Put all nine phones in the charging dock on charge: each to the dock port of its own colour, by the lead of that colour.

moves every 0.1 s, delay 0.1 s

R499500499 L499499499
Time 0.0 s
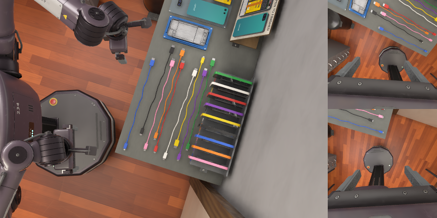C584 R431753246500600500504500400110e393679175 L468755330500600500504500400110e400686363

R499498500 L499498500
R499494500e501494501 L499494500e502495499
R499489500e501489501 L498489500e502489500
R498485499e502484500 L498484499e502484500
R498481499e501481501 L499480499e502481499
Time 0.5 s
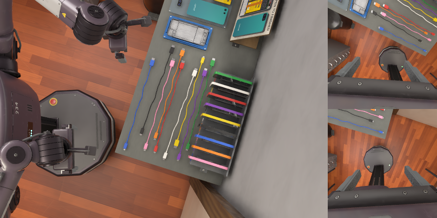C584 R431750246500600500504500400110e393677176 L468751330500600500504500400110e400684363

R499476499e499479502 L499476499e501478497
R499474500e498478502 L499474500e501478496
R498477500e500479502 L499477500e501479497
R499480499e501480501 L499480499e502480499
R499480499e502480501 L499480499e502480499
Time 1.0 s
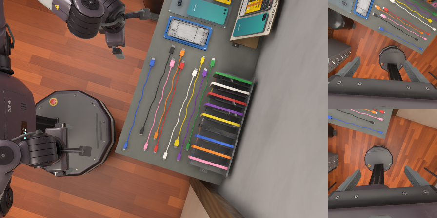C584 R431737246500600500505500400110e392665176 L468739330500600500504500400110e399672362

R499479500e501479501 L499479499e502480499
R499480500e502480501 L498480499e502480500
R499480499e501480501 L498479500e502480499
R498481499e501480501 L499480500e502480499
R498480499e501480501 L499480499e502480499
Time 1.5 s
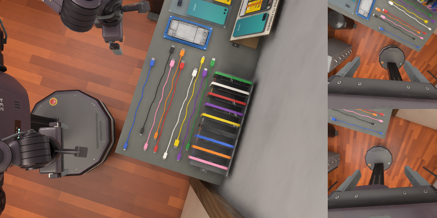C584 R431726246500600500504500400110e392654176 L468727330500600500504500400110e399661362

R499479500e501480501 L499479499e502480499
R499480500e502480501 L499480499e502480499
R499481499e502480501 L498480500e502480499
R498480499e501480501 L498480500e502480500
R498479500e501479501 L499479499e502480499
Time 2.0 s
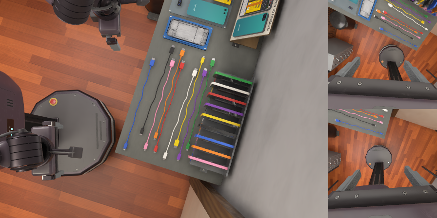C584 R431715246500600500504500400110e392643176 L468716330500600500504500400110e399650362

R498479500e501479501 L499479499e502480499
R499479499e501479501 L498478500e502480498
R499480499e501480501 L498479500e502480499
R499480499e502480501 L499480499e502480499
R499482500e503480501 L499483499e503481500
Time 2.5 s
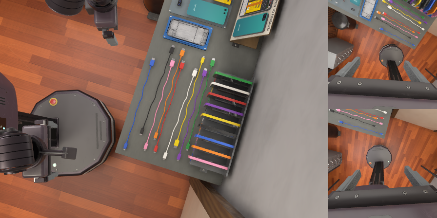C584 R431703246500600500504500400110e392632176 L468705330500600500504500400110e399638363

R499486500e504481500 L499487499e503483502
R498492499e503488500 L498491500e503489501
L498496500
hold
hold
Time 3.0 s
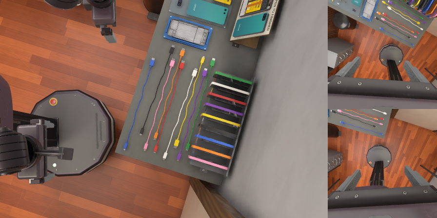C584 R431699246500600500504500400110e393624175 L468700330500600500504500400110e400631364

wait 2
B501501499
B504505495
B511514488
B519523479
B527531471
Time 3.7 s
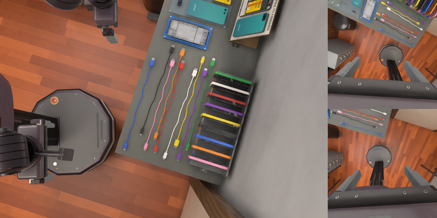C584 R432698246500600500503500400110e393624178 L470699330501600500503500400110e404631365

B532537465
B537543461
B540546458
B542547455
B542547454
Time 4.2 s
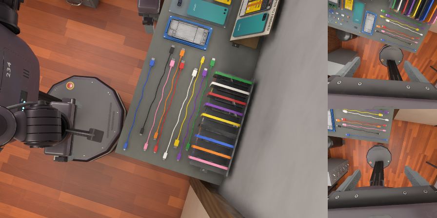C584 R448699259500600500489500401110e399624195 L497700337500600500489500401110e435631379

B541546456
B538543460
B533539464
B527532470
B521525476
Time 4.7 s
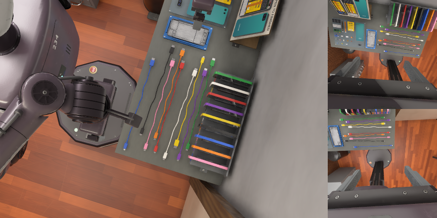C584 R468699270500600500473500404110e408624214 L529700338500600500473500404110e474631390

B514517484
R495499497 B506508492
hold
hold
hold
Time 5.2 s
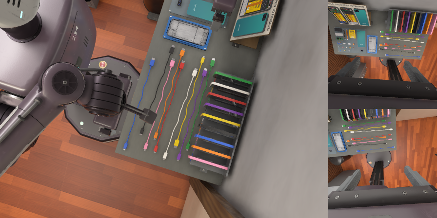C584 R473698272500600500468500405110e411625219 L538700337500600500468500405110e486631392

hold
hold
hold
R499500501
R497501501500501500500
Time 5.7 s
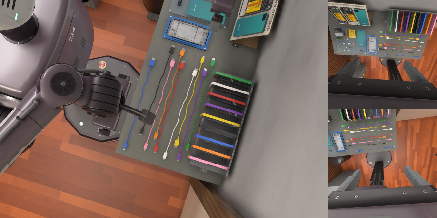C584 R474698272500600500468500405110e412624220 L538700337500600500468500405110e486631392

R498502501501503499500
R500503502501504499500
R502505503502505500500
R504507504502506500500e514504495
R505508505502507500500e516506494
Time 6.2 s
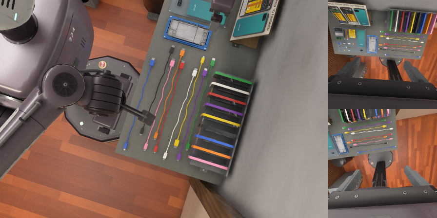C584 R474700273500600502462502407110e414625219 L537700337500600500468500405110e486631392

R505508507503509500500e516506494
R505509508504510499500e516507493
R505511509504511499500e518509492
R505512510505513500500e520511492
R506512511506515501500e520513491 L498499500
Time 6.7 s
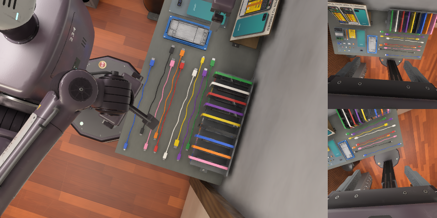C584 R478706277502600507447507416110e422629214 L538700337500600500468500405110e486631392

R507513512506516501500e521515490
R507514513507517501500e522517490
R507513515508518502500e522519489
R507513516509520502500e522522489
R507513517510522503500e521524488
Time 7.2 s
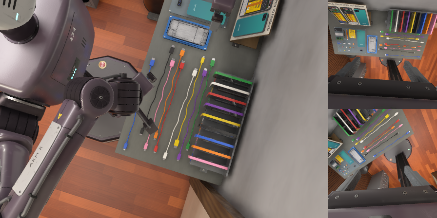C584 R483713284503598519423514438110e434637209 L538700337500600500468500405110e486631392

R506513517510524504500e520526488
R507513517511525505500e519529489
R508512518512526507500e518531488
R508511518513528508500e517533489
R508511517514529509500e514536489
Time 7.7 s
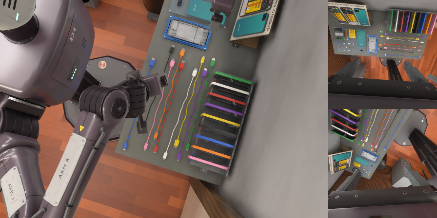C584 R488721295508592538401513489110e446656201 L538700337500600500468500405110e486631393

R508511516514531511500e512537490
R509510514515532513500e509538491
R510509513516533514500e505538491
R511509511516534515500e503540492
R511509509516535517500e502542494
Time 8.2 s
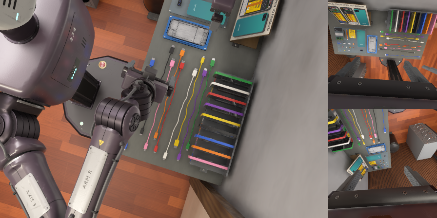C584 R494727302515582555411488543110e450672197 L538700337500600500468500405110e486631393

R512510506517535518500e497541495
R513511503517536519500e494539495
R512512500517536521500e492541496
R512513497518536521500e489540498
R512516493517537522500e487537499
